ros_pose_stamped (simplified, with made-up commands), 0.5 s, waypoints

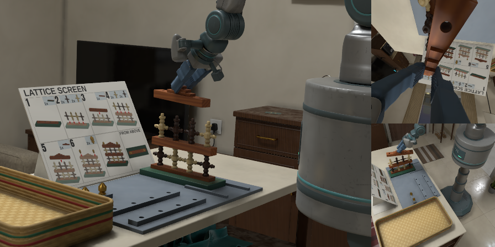R 628 -211 1147, 67 -23 -71, 34 94 1, 19. Base. Camera -258 1245 1329, 50 -85 -17, -86 -51 5
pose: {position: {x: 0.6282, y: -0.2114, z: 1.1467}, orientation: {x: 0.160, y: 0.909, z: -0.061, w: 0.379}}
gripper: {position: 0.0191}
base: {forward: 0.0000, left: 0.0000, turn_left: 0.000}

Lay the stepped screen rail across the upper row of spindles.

pose: {position: {x: 0.6267, y: -0.2428, z: 1.1140}, orientation: {x: 0.058, y: 0.922, z: -0.022, w: 0.383}}
gripper: {position: 0.0001}
base: {forward: 0.0002, left: -0.0002, turn_left: 0.000}
